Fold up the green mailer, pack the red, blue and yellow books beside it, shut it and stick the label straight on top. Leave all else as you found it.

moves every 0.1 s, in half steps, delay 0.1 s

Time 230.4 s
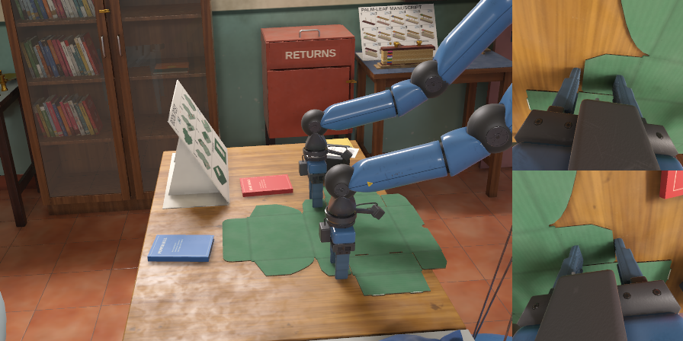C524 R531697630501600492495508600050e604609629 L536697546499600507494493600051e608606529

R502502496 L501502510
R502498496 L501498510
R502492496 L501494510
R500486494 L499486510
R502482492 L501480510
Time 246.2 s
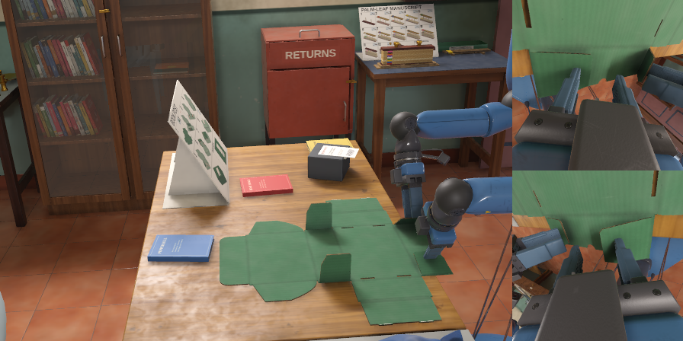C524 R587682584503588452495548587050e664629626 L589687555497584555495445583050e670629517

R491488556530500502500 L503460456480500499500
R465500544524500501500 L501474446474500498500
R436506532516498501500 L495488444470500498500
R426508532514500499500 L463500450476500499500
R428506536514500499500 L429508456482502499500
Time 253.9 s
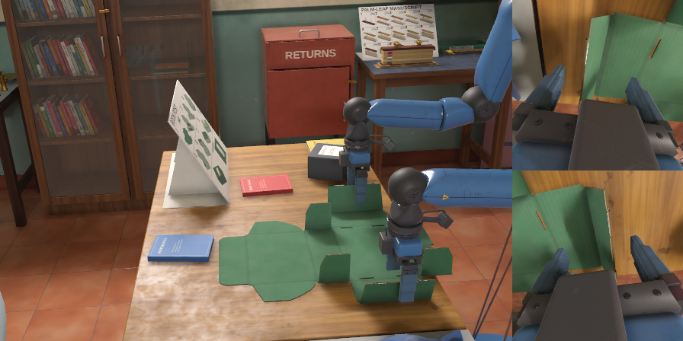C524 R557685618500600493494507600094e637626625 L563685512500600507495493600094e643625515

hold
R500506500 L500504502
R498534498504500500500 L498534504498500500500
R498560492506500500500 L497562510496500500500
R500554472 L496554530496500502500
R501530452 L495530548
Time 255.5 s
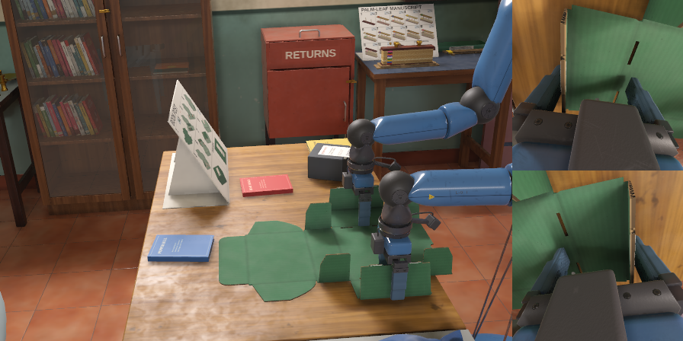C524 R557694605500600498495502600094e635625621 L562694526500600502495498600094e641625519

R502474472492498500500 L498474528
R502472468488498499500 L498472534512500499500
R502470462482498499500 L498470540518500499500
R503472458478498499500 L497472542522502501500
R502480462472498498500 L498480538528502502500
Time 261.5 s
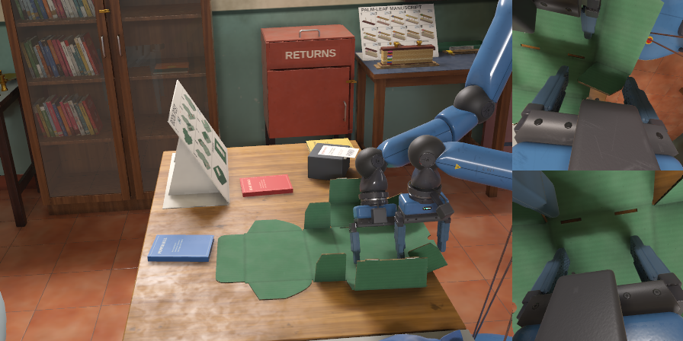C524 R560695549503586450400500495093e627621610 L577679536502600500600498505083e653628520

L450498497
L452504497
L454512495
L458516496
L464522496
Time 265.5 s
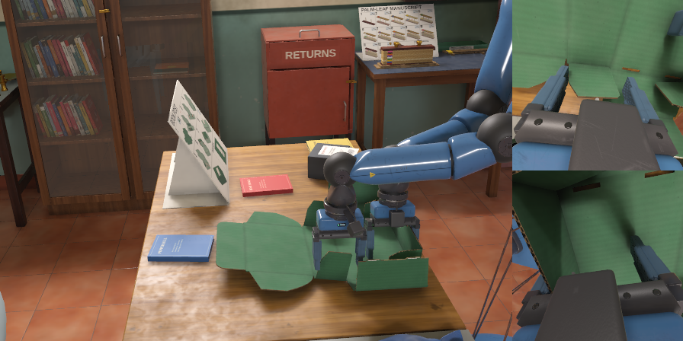C524 R569697556499598481400498494093e635624609 L534686533498600500600502504083e613611524

L528490500
L530488500
L536488500
L540488500
L542490500
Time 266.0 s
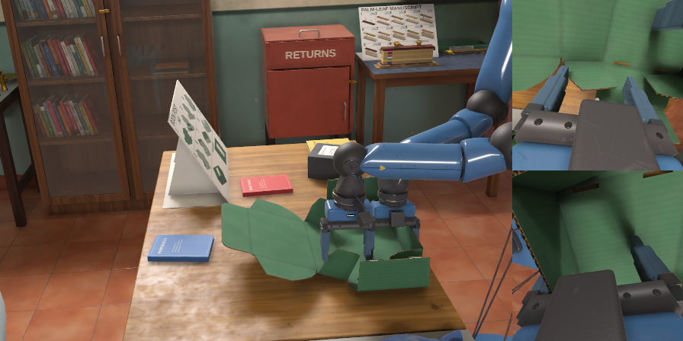C524 R569697556499598481400498494093e635624609 L539681533497600500600503504083e619615524

L544494501
L548498501
L548504501
L546510501
L544516501
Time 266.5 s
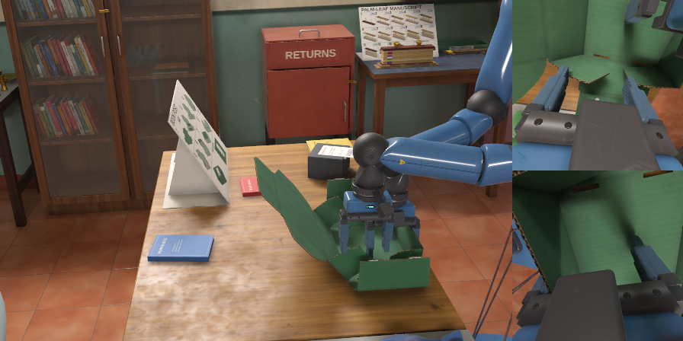C524 R569697556499598481400498494094e635624609 L550677534497600500600503504082e631621523

L542520501
L538524500
L530524500
L518522499
L512520499
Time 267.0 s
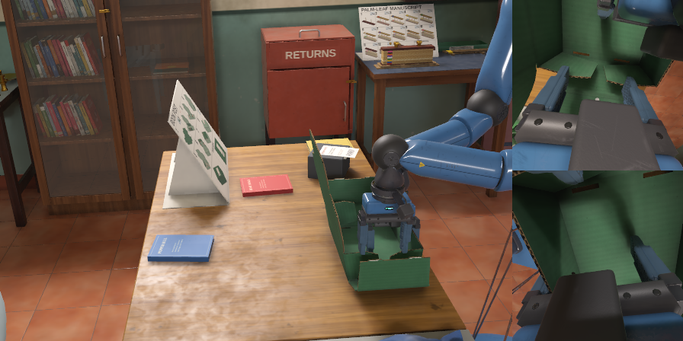C524 R569697556499598481400498494094e635624609 L558678534497600500600503504081e638624522

L512522499
L512522499
hold
hold
L510522501500500496479
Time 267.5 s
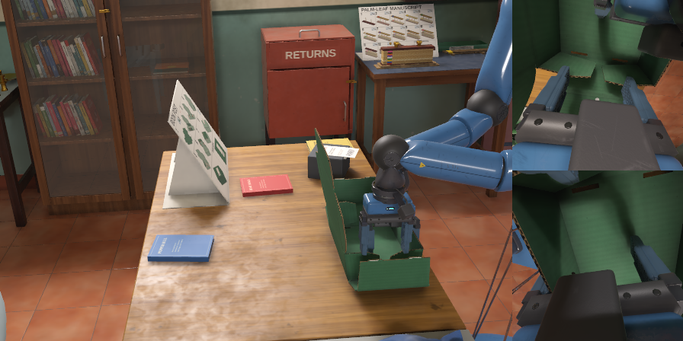C524 R569697556499598481400498494094e635624609 L559679534499600500600501504081e638624522

hold
hold
L510522499
hold
hold
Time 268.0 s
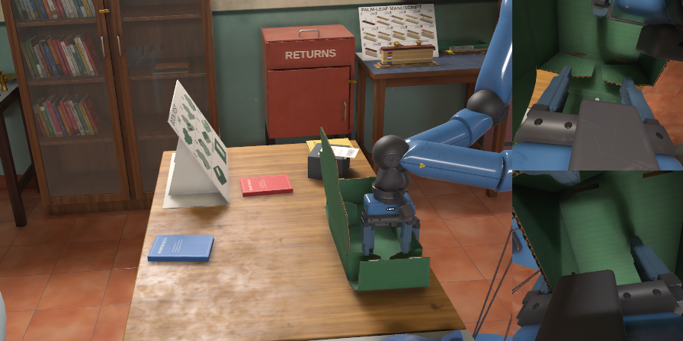C524 R569697556499598481400498494093e635624609 L560680534500600500600500503061e639624522

hold
hold
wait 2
R500488502
R498448502
R494410502
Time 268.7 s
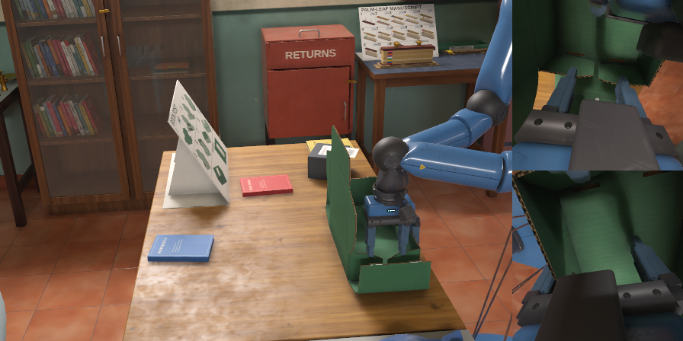C524 R569694557500598481400499494094e635624610 L560680534500600500600500504060e639624522

R494398502498502498500
R495406516496512494500
R494418540493526484500
R492434564489540475500
R491450580486552471500
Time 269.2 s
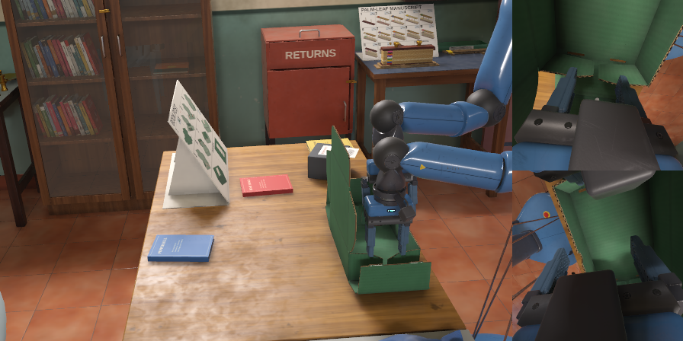C524 R567669563505597476401507508094e635624612 L560680534500600500600500504060e639624522

R493462588484560469500
R493464590484560467500
R491468588484560469500
R487474587484560473500
R483488581484558473500
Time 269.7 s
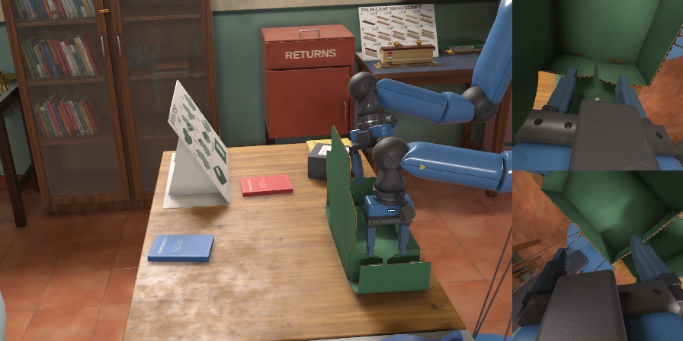C524 R565658589512588454430540558094e635625623 L560680534500600500600500504060e639624522

R478506571486554469500
R476520565488548469500
R472530560488548471500
R470540558487548475500
R473550554489546477500
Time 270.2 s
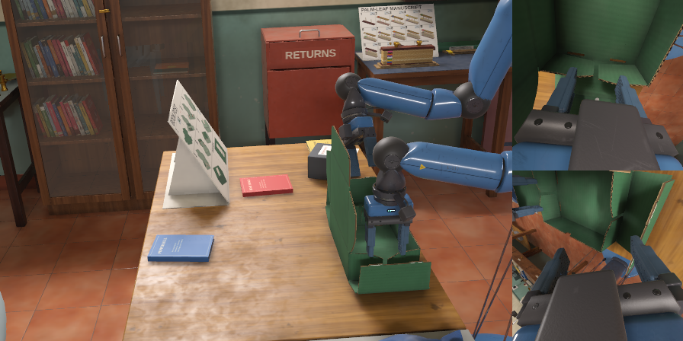C524 R558664607508577437477563574094e631624630 L560680534500600500600500504060e639624522

R480562537491536481500
R487572511497518490500
R494578494500506498500
R499582486
R501564480
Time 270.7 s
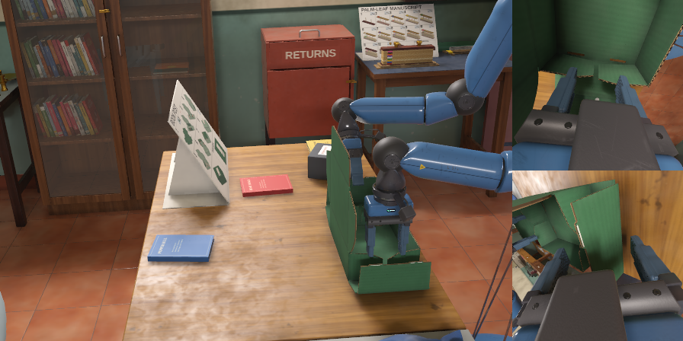C524 R555684611504574433496568574094e629623633 L560680534500600500600500504060e639624522

R500528474502500500500
R500504472
R502500472
R502492474
R499478480
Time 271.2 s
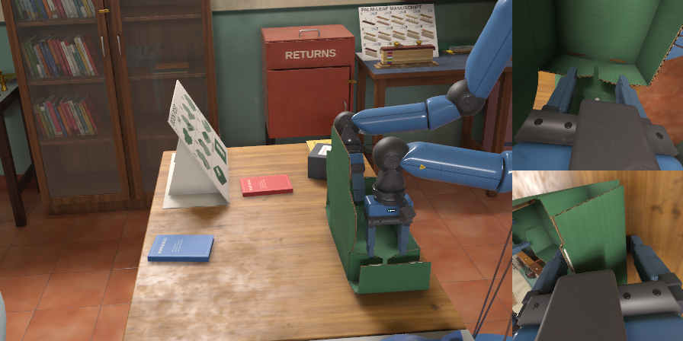C524 R556687604504574433496567574094e630623630 L560680534500600500600500504060e639624522

R499466480
R499458476
R500458472496500500500
R500462468488500499500
R500470464482500499500
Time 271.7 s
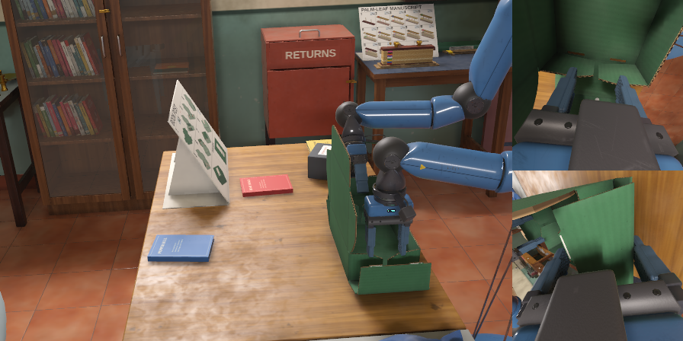C524 R556676597504572431496569572094e632624628 L560680534500600500600500504060e639624522

R500478462480500499500
R500488468484500499500
hold
hold
R498500498
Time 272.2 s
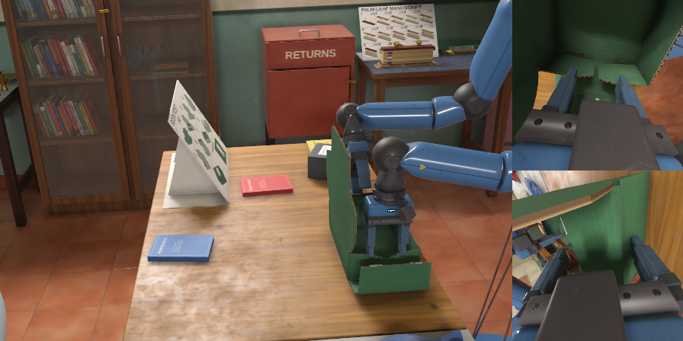C524 R556673591504565424497576565094e633624628 L560680534500600500600500504060e639624522

hold
R498500498498500500476
hold
hold
hold
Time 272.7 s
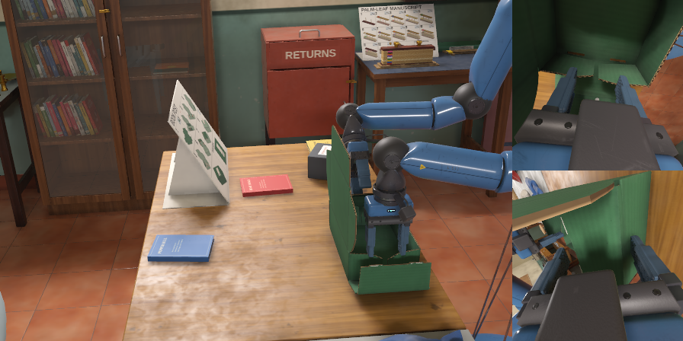C524 R556673591504564423497577564087e632624628 L560680534500600500600500504059e639624522

hold
hold
hold
hold
hold
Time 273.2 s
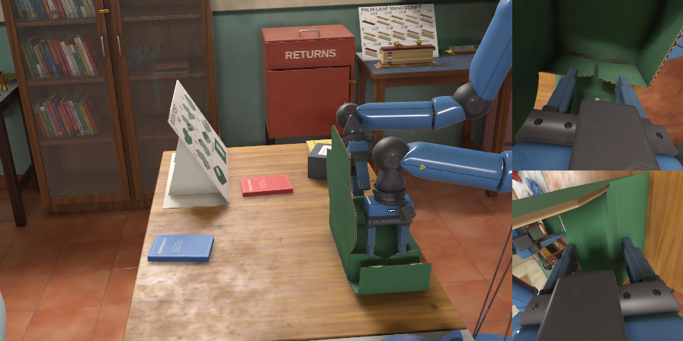C524 R556673591504564423497577564070e632624628 L560680534500600500600500504059e639624522

R498516504516498501465
R498532506532498502500
R498530504536498502500
R498522500536498500500
R498516498536500500500
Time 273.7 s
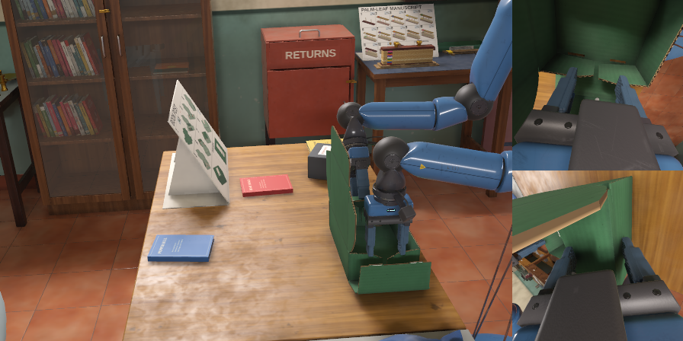C524 R556679592504581442495558581057e633624625 L560680535500600500600500504059e639624522

R498512496536500502500
R498508498532500504500
R498508496528500504497
R500510496528500502490
R500512494526500502500
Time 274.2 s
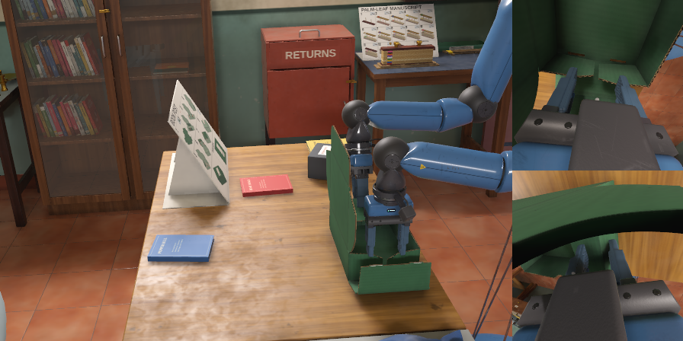C524 R556681592502595470494530595026e634625621 L560680534500600500600500504059e639624522

R498514492526498502508
R498518492526498500500
R500524492524500499500
R500528492520500503500
R494532494513500515500
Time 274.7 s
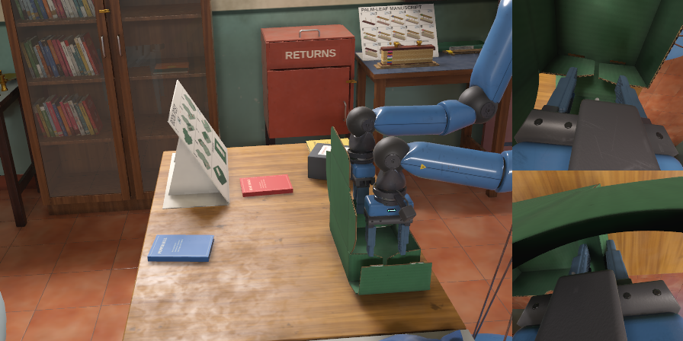C524 R556685591500600494494506600035e633624617 L560680534500600500600500504059e639624522

R486534497506500526500
R484534497504500532500
R482532497504500534500
R484520497500500532500
R486510497496500530500
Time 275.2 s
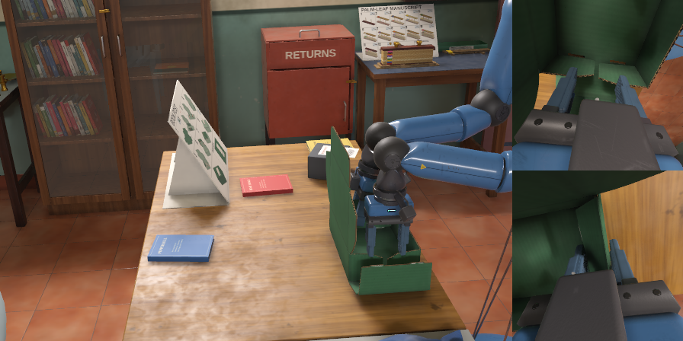C524 R552691591474597499494500600036e641626618 L560680534499600500600501504059e639624522

R486504497496500528500
R484502497498500528500
R484500497498500528500
R486498497498500526500
R490500499499500516500
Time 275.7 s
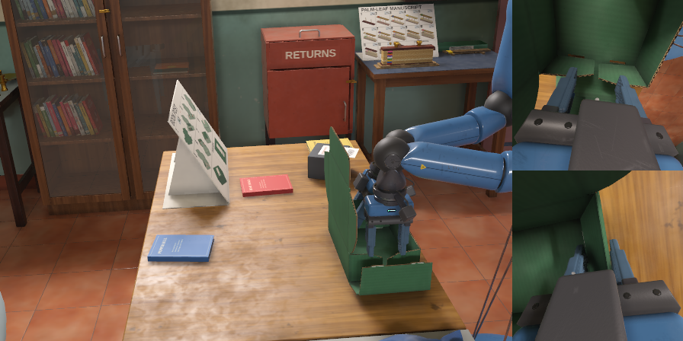C524 R549690591448585496493500600036e653628622 L560680534500600500600500503059e639624522

R494502500
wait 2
R496504502500502500490
R496504506500502500490
R496504508502500500490
R495504510502500500500
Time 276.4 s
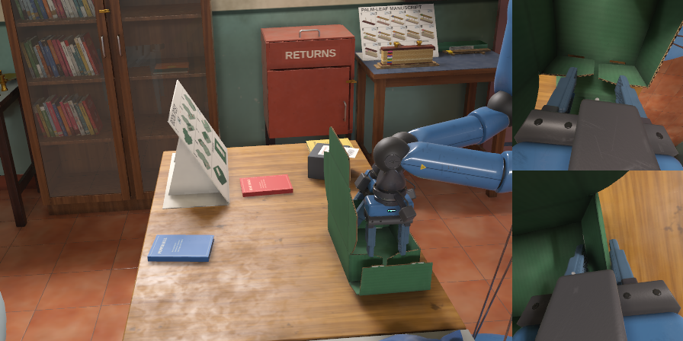C524 R549691591446584496493500600029e654628623 L560680534500600500600500504060e639624522

R496504508500502500490
R495504510502502500490
R498504506502502500490
R498504508502502500490
R498504504502500500492
